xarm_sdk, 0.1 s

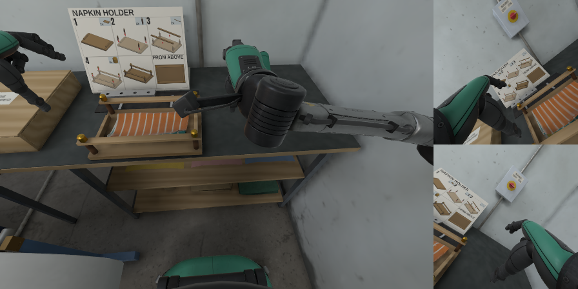R 492 -65 246, 62 1 -79, 79 0 62, 96, tips 15 -12 123, 24 106 124, 6 106 125, -10 40 66, -22 39 59. L 491 314 265, 47 -6 -88, -88 9 -47, 96, tips 15 12 123, 24 -103 125, 7 -106 125, -10 -40 66, -22 -39 60. Base. Head -4 44. Camera 143 -6 469, 61 -5 -79, -7 -100 1
right.set_servo_cartesian([491.6, -64.5, 245.5, 141.8, -0.4, 90.2])
right.set_gripper_position(850)
right.move_thumb(14.8, -12.2, 122.9)
right.move_index(24.1, 106.0, 123.9)
right.move_middle(6.4, 106.1, 125.3)
right.move_ring(-10.3, 40.5, 65.9)
right.move_little(-21.7, 38.8, 59.2)
left.set_servo_cartesian([490.9, 314.0, 264.6, -152.0, -0.3, -96.3])
left.set_gripper_position(850)
left.move_thumb(14.9, 12.1, 122.9)
left.move_index(23.6, -102.7, 125.3)
left.move_middle(6.5, -106.2, 125.3)
left.move_ring(-10.1, -40.0, 66.2)
left.move_little(-21.5, -39.2, 59.8)
base.move(0.0, 0.0, 0.0)
head.move(-4.0, 44.0)

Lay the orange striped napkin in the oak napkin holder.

right.set_servo_cartesian([490.7, -66.5, 246.2, 141.6, -0.2, 90.0])
right.move_thumb(14.9, -12.3, 122.9)
right.move_index(24.1, 106.1, 123.9)
right.move_middle(6.3, 106.3, 125.3)
right.move_ring(-10.3, 40.5, 65.5)
right.move_little(-21.1, 39.0, 59.0)
left.set_servo_cartesian([490.9, 314.1, 264.3, -152.0, -0.3, -96.3])
left.move_thumb(15.1, 12.6, 122.7)
left.move_index(23.8, -105.9, 124.0)
left.move_middle(6.5, -106.3, 125.3)
left.move_ring(-10.2, -40.0, 65.6)
left.move_little(-21.2, -38.9, 59.5)
base.move(0.1, 0.0, 0.0)
